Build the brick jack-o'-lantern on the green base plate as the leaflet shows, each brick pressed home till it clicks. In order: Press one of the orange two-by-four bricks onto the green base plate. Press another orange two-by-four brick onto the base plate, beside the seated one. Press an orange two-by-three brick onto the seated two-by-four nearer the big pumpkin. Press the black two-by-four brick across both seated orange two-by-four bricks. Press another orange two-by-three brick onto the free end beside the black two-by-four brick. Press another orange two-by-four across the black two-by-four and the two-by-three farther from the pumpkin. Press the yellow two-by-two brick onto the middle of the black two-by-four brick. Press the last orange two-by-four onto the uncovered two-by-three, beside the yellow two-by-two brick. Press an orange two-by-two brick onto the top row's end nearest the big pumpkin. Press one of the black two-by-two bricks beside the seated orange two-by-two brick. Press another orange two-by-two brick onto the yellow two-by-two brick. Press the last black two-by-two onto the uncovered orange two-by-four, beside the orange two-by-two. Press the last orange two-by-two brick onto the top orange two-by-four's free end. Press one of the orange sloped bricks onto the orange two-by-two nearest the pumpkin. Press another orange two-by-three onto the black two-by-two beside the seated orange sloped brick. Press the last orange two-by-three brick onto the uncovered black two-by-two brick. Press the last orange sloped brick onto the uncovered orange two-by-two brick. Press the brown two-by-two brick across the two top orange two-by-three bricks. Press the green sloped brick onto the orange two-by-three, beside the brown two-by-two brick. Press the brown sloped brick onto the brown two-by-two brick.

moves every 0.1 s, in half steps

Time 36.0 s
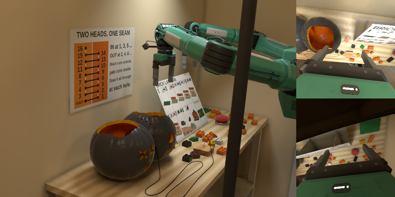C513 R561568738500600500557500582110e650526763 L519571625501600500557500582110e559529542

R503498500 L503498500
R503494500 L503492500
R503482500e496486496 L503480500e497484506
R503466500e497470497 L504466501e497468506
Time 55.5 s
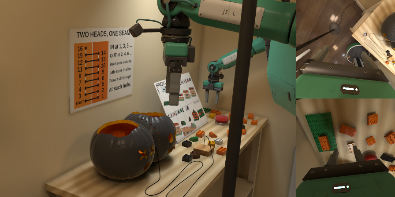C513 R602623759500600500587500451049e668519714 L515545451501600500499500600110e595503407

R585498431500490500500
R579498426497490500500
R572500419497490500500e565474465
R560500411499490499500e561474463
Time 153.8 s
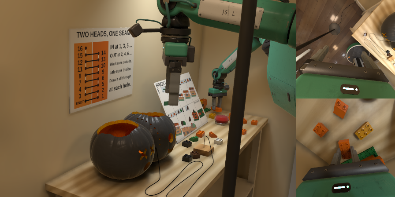C513 R610632769500600500413500451030e652514717 L515545451501600500499500600110e595504407

R492444500500526500500e522478493
R476438502501540501500e518482495
R458436505501550501500
R439450507500556500500
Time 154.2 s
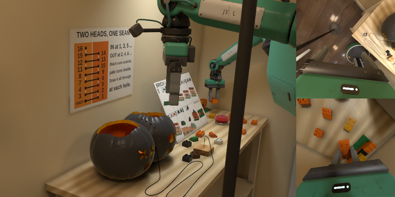C513 R602620770500600501402500482030e655509716 L515545451501600500499500600110e595503407

R425470510500558500500
R420490510501558501500
R424500509503558500500
R438506508503558500500
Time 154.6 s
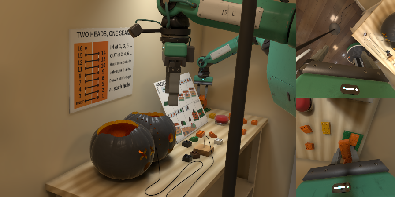C513 R585618772501600501403501526030e646515718 L515545451501600500499500600110e595503407

R452510505501556501500
R469512504501548501500
R485512502501538499500
R493508499500522500500
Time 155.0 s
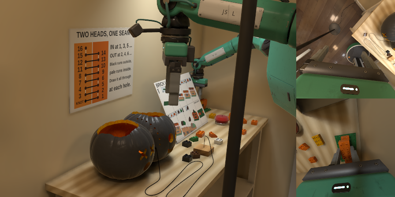C513 R579621773502600501417501556030e640521719 L515545451501600500499500600110e595503407

R499500499501506501500
hold
hold
hold
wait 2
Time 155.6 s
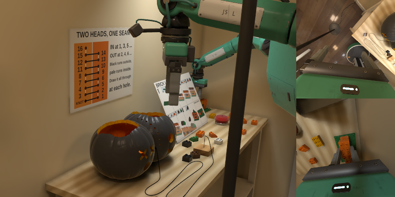C513 R579621773501600502418500557030e640521719 L515545451501600500499500600110e595503407

R501510499499500501500
R503520500497500503500
R503522500
R504520501499502501500
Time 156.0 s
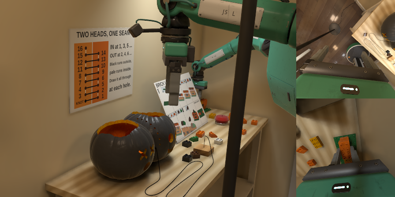C513 R579625774500600500418500557030e638523719 L515545451501600500499500600110e595503407

R504514501
R503508500500500500500
R501504499
R501506499
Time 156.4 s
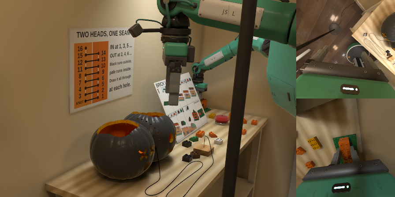C513 R579628774500600500418500557030e637524719 L515545451501600500499500600110e595503407

R503510497
R503518497
R503528497
R503534497
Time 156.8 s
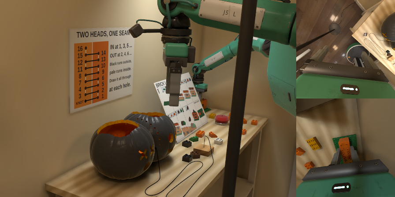C513 R579629774499600501418499557030e636525719 L515545450501600500499500600110e595503407

R503532497
R503530497
R503520497
R503512497
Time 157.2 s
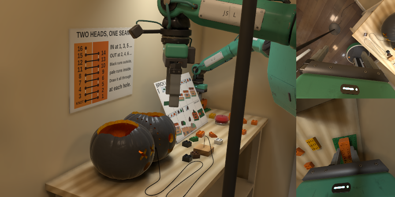C513 R579629774499600501418499557030e636525719 L515546450501600500499500600110e595504407

R503510497
hold
hold
R501500501500500500500
hold
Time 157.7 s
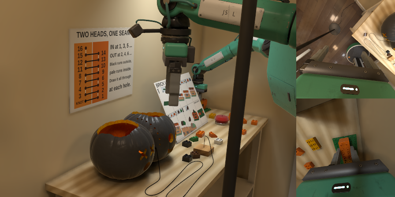C513 R579629774499600500418499557030e636525719 L515545451501600500499500600110e595504407

hold
hold
R501498499
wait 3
R501498499500500500519
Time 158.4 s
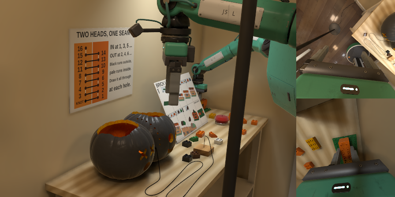C513 R579629774499600500418499557030e636525719 L515545451501600500499500600110e595503407

hold
hold
hold
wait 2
R503496497
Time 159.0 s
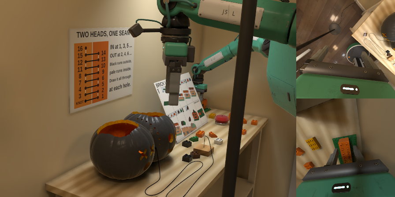C513 R579629774499600500418499557049e636525719 L515545451501600500499500600110e595503407

R504484493
R507466490
R518460468500490500500
R536468438499474499500
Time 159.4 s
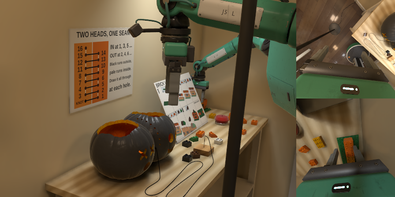C513 R582623769500600500415500552049e641519719 L515545451501600500499500600110e595503407

R547480416501464499500
R551490409501460499500
R553496404501458499500
R553500404500460500500e543450483
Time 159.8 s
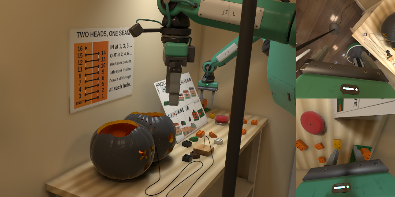C513 R593621749500600502403500524049e651505716 L515545451501600500499500600110e595503407

R553500404500460500500e537456483
R553500404500460500500e530456482
R553500404500458500500e522458482
R553502407501458499500e518462484
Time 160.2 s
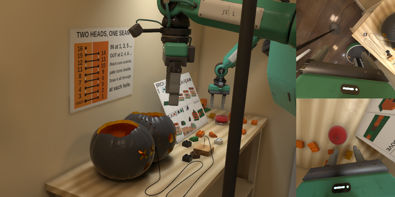C513 R604622729500600503400500493049e659494712 L515545451501600500499500600110e595503407

R551500406501460499500e515464484
R553500404500460500500
R553502404500460500500
R553504407500460500500
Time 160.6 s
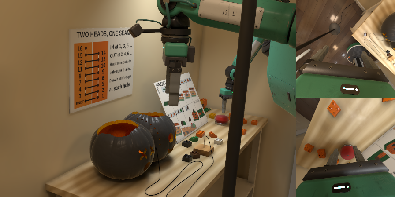C513 R615622708499600504407500463049e661487708 L515545451501600500499500600110e595503407

R551506409501460501500
R550512407501460501500
R546522417500460500500
R540532430500460500500
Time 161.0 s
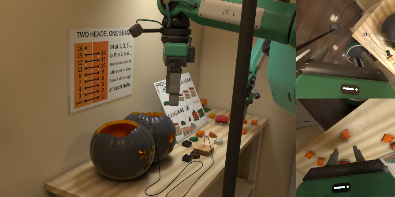C513 R626626689497600505423500437049e665488708 L515545451501600500499500600110e595503407

R526538451501460501500
R513538474501462501500
R508526488500472500500
R504510496500488500500
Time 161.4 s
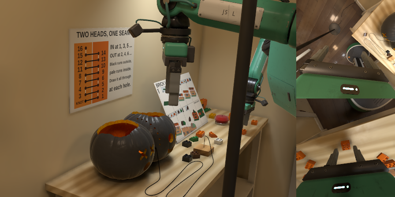C513 R628633683495600504440500420049e664496711 L515545451501600500499500600110e595503407

hold
hold
R503508500
R501518499
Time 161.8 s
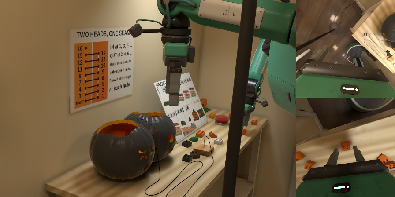C513 R628634683495600504440500420049e664497711 L515545451501600500499500600110e595503407

R500524497
R500528497
R503522500
R501514501
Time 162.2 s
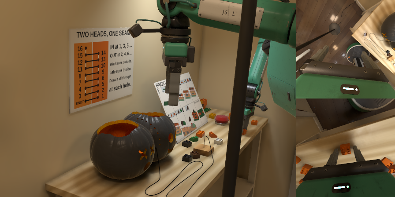C513 R628639683495600504440500420049e662503714 L515545451501600500499500600110e595503407

hold
hold
R501500499500500500460
R501500499500500500460
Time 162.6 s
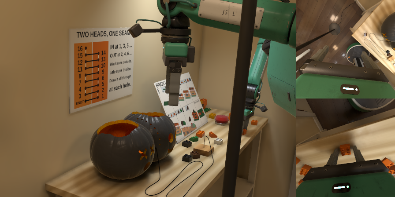C513 R628640683495600504440500420037e661504714 L515545451501600500499500600110e595503407

R503500500500500500460
R503498500500500500469
hold
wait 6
R501502499
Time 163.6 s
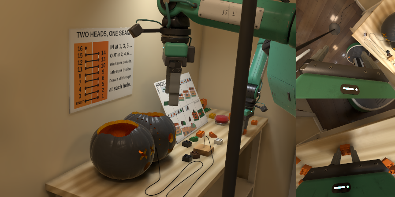C513 R628640683495600504440500420030e661504714 L515545451501600500499500600110e595503407

hold
R501500501
R501500501
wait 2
R501492499
R501484501
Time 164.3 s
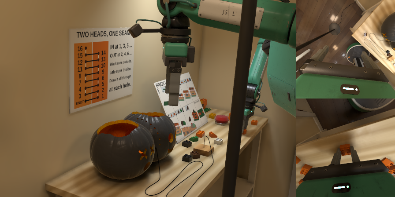C513 R628639683495600504440500420030e661503714 L515545451501600500499500600110e595503407

R502474513
R504466528500498500500
R508468553500486500500
R510472580500474503500
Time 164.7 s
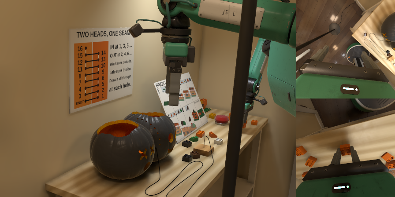C513 R629633692494600504446500416030e662494711 L515545451501600500499500600110e595503407

R513476596500466503500
R513480601500462500500
R513484604500462500500
R510486604500462500500
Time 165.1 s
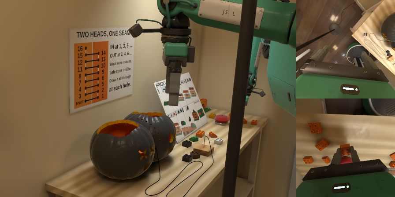C513 R631629715493600502472500404030e647482709 L515545451501600500499500600110e595503407

R509486603500460500500
R501484602501460501500
R489482601501462501500
R473482597500462500500
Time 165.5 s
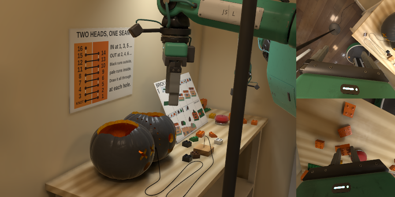C513 R629625737492600500502500400030e627482709 L515545451501600500499500600110e595503407

R454482588500462500500e421524498
R438484579501462501500e418528495
R425484567501462501500e423526492
R416482556501462501500e430522487
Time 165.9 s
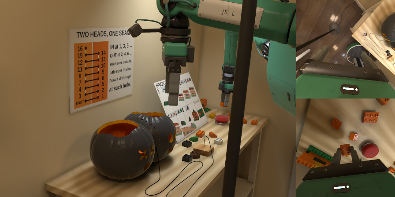C513 R614622754493600497531500405030e610488708 L515545451501600500499500600110e595503407

R410482548501462501500e430526485
R407484542500462500500
R405486541500460500500
R410488539501460501500
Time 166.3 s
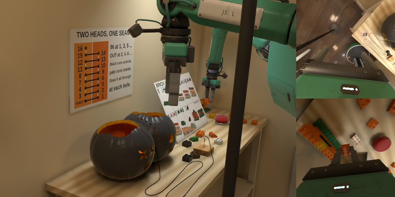C513 R593619764494600495558499419030e597494705 L515545451501600500499500600110e595504407

R418492536501462501500
R428494531499462501500
R446502524499464501500
R464508516501466501500
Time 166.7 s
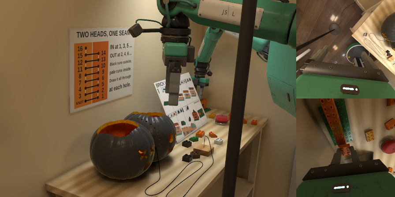C513 R578620770496600493579499438030e593502705 L515545451501600500499500600110e595504406

R485506508501480501500
hold
hold
hold
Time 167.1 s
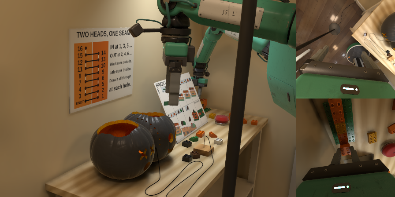C513 R577620771495600493582500443030e593504706 L515545451501600500499500600110e595504406

hold
R501498499500498500500
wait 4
R501496499
R501496496
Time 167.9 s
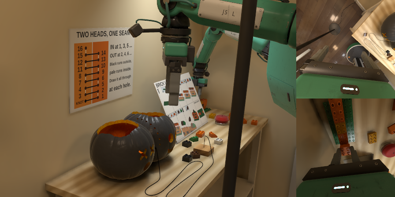C513 R577620771496600493583500444030e593504706 L515545451501600500499500600110e595504406

hold
R501496499
hold
hold
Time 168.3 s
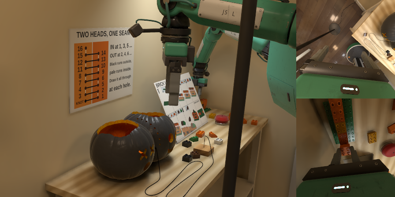C513 R577620770496600493583500444030e593504706 L515545451501600500499500600110e595504406

R500504500
R497512503503502500500
R500510503
R501506501
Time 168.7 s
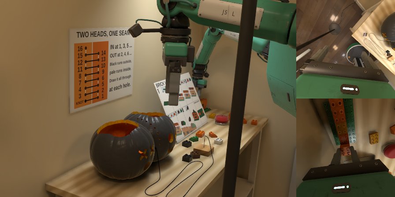C513 R576622771496600494582500443030e592506706 L515545451501600500499500600110e595504406

R501504499
R503504497
R503508497
R501512499
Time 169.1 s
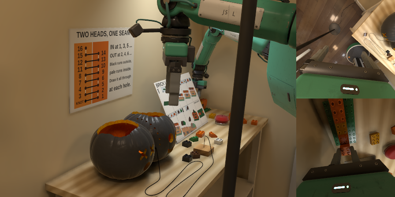C513 R576623771496600494582500443030e592507706 L515545451501600500499500600110e595504406

R503520500
R503524500
R504522498
R504520498
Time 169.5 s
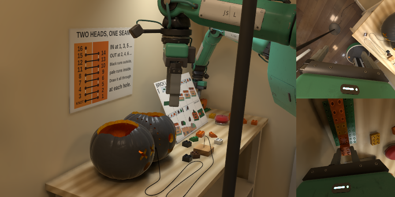C513 R576624771496600495582501443030e592509707 L515545450501600500499500600110e595504407

R503514500
R503510500
R503508500
hold
hold
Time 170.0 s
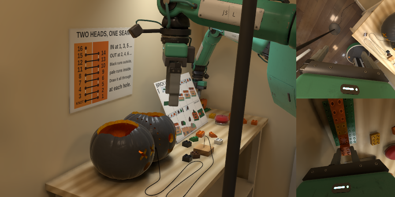C513 R576624771496600495582500443030e592508707 L515545450501600500499500600110e595504407

hold
R501500501
hold
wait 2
R501498499
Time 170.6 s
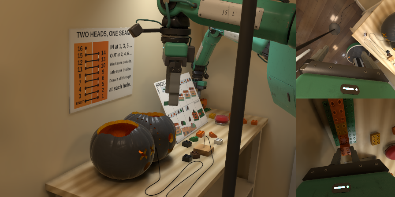C513 R576624771496600494582500443030e592508707 L515545451501600500499500600110e595504407

hold
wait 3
R503498500500500500519
hold
hold
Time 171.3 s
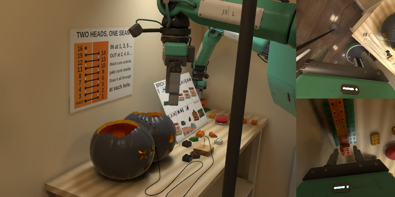C513 R576624772496600494582500443049e592508707 L515545451501600500499500600110e595504406

hold
R501496496
R503496494
R505486494
